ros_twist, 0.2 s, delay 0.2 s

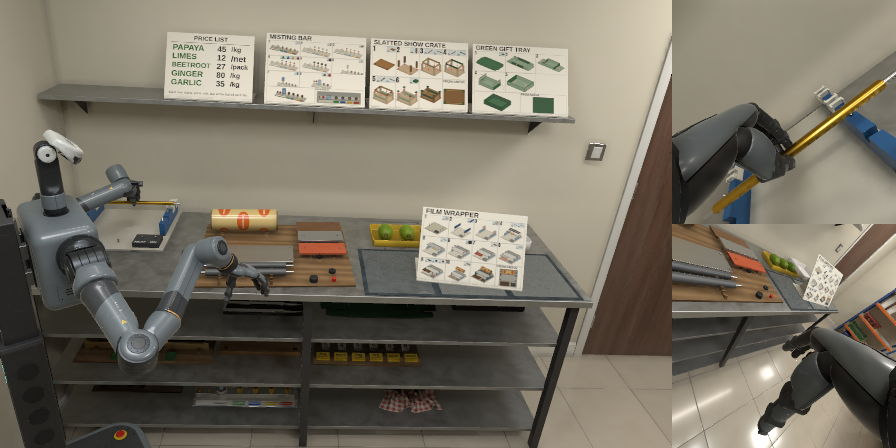R 490 -304 187, 0 0 -100, 100 -1 0, 96, tips 17 -13 122, 29 106 123, 6 107 125, -18 107 121. L 456 655 149, 9 14 -99, -54 -83 -17, 10, tips 17 -33 123, 25 -59 125, 6 -59 125, -13 -57 121. Base. Camera -168 -1588 1131, 56 71 -43, 80 -59 6

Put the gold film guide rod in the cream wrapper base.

right_twist: {linear: {x: 0.000, y: 0.000, z: 0.000}, angular: {x: 0.00, y: 0.00, z: 0.00}}
right_gripper: {position: 0.096}
right_thumb: {thumb_x: 0.000, thumb_y: 0.000, thumb_z: 0.000}
right_index: {index_x: 0.000, index_y: 0.000, index_z: 0.000}
right_middle: {middle_x: 0.000, middle_y: 0.000, middle_z: 0.000}
right_ring: {ring_x: 0.000, ring_y: 0.000, ring_z: 0.000}
left_twist: {linear: {x: -0.047, y: 0.032, z: -0.114}, angular: {x: 0.00, y: 0.00, z: 0.00}}
left_gripper: {position: 0.000}
left_thumb: {thumb_x: 0.000, thumb_y: 0.000, thumb_z: 0.000}
left_index: {index_x: 0.000, index_y: 0.000, index_z: 0.000}
left_middle: {middle_x: 0.000, middle_y: 0.000, middle_z: 0.000}
left_ring: {ring_x: 0.000, ring_y: 0.000, ring_z: 0.000}
cmd_vel: {linear: {x: 0.000, y: 0.000}, angular: {z: 0.00}}
